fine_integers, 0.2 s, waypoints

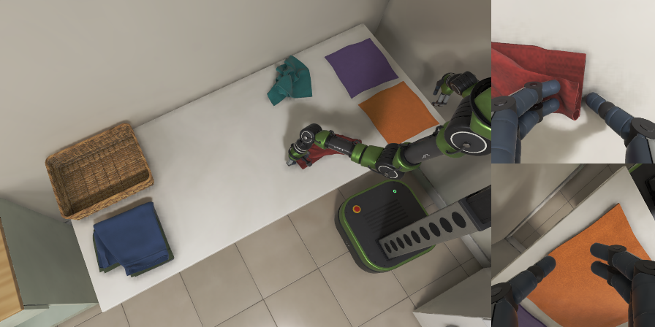R 393 -246 102, 0 0 -100, -86 51 0, 39, tips 0 -28 145, 12 27 147, -12 27 147. L 414 462 20, 2 -15 -99, -16 97 -15, 28, tips 0 23 145, 12 -23 147, -12 -23 147. Base. Camera -62 893 1560, 34 -12 -93, -41 -91 -3
39306,-24632,10160,-15496,27306,12,3881,0,-2848,14542,1152,2742,14676,-1151,2744,14687,41420,46179,1958,-2601,31117,-2353,2836,0,2275,14482,1152,-2286,14653,-1151,-2256,14652,0,0,0

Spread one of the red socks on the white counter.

39331,-24618,10176,-15497,27310,12,3896,0,-2855,14537,1151,2747,14699,-1151,2779,14694,41408,46015,1545,-2591,31112,-2496,2115,0,1975,14582,1152,-1786,14653,-1151,-1756,14652,2,-11,-3
